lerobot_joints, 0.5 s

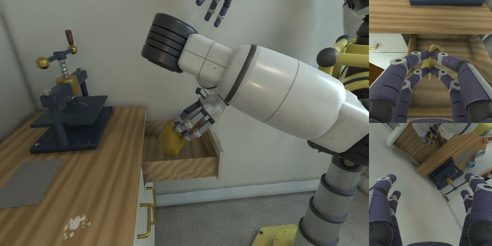R joints 159 10 -123 81 -27 60 136, 654 87 1360, 39 42 -82, -20 91 37, 202, tips 29 -117 235, 29 116 235, -29 116 235, -29 -116 235. L joints 114 22 -117 127 -112 106 56, 638 283 860, 56 56 -62, 70 -71 0, 1, tips 29 14 235, 29 -12 236, -29 -13 236, -29 12 236. Torso joints 482. Camera 82 948 1350, 56 -69 -46, -78 -62 -1
{"right_j1.pos": 158.7, "right_j2.pos": 10.1, "right_j3.pos": -122.5, "right_j4.pos": 80.8, "right_j5.pos": -27.3, "right_j6.pos": 60.4, "right_j7.pos": 136.3, "right_grip.pos": 100, "right_thumb_x.pos": 29.5, "right_thumb_y.pos": -116.6, "right_thumb_z.pos": 234.6, "right_index_x.pos": 29.5, "right_index_y.pos": 116.5, "right_index_z.pos": 234.7, "right_middle_x.pos": -29.5, "right_middle_y.pos": 116.5, "right_middle_z.pos": 234.7, "right_ring_x.pos": -29.5, "right_ring_y.pos": -116.4, "right_ring_z.pos": 234.7, "left_j1.pos": 113.9, "left_j2.pos": 22.4, "left_j3.pos": -117.5, "left_j4.pos": 127.4, "left_j5.pos": -112.1, "left_j6.pos": 106.2, "left_j7.pos": 55.7, "left_grip.pos": 0, "left_thumb_x.pos": 29.3, "left_thumb_y.pos": 13.7, "left_thumb_z.pos": 235.4, "left_index_x.pos": 29.5, "left_index_y.pos": -12.5, "left_index_z.pos": 236.0, "left_middle_x.pos": -29.5, "left_middle_y.pos": -12.9, "left_middle_z.pos": 236.0, "left_ring_x.pos": -29.5, "left_ring_y.pos": 12.2, "left_ring_z.pos": 235.6, "t1.pos": 482.2}

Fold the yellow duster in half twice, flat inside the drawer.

{"right_j1.pos": 158.7, "right_j2.pos": 10.1, "right_j3.pos": -122.5, "right_j4.pos": 80.9, "right_j5.pos": -27.3, "right_j6.pos": 60.4, "right_j7.pos": 136.3, "right_grip.pos": 100, "right_thumb_x.pos": 29.5, "right_thumb_y.pos": -116.6, "right_thumb_z.pos": 234.7, "right_index_x.pos": 29.5, "right_index_y.pos": 116.3, "right_index_z.pos": 234.7, "right_middle_x.pos": -29.5, "right_middle_y.pos": 116.3, "right_middle_z.pos": 234.7, "right_ring_x.pos": -29.5, "right_ring_y.pos": -116.3, "right_ring_z.pos": 234.7, "left_j1.pos": 113.9, "left_j2.pos": 22.4, "left_j3.pos": -117.5, "left_j4.pos": 127.4, "left_j5.pos": -112.1, "left_j6.pos": 106.3, "left_j7.pos": 55.7, "left_grip.pos": 0, "left_thumb_x.pos": 29.6, "left_thumb_y.pos": 5.1, "left_thumb_z.pos": 232.1, "left_index_x.pos": 29.5, "left_index_y.pos": 1.4, "left_index_z.pos": 230.4, "left_middle_x.pos": -29.5, "left_middle_y.pos": 1.1, "left_middle_z.pos": 230.5, "left_ring_x.pos": -29.5, "left_ring_y.pos": -1.3, "left_ring_z.pos": 230.2, "t1.pos": 482.2}
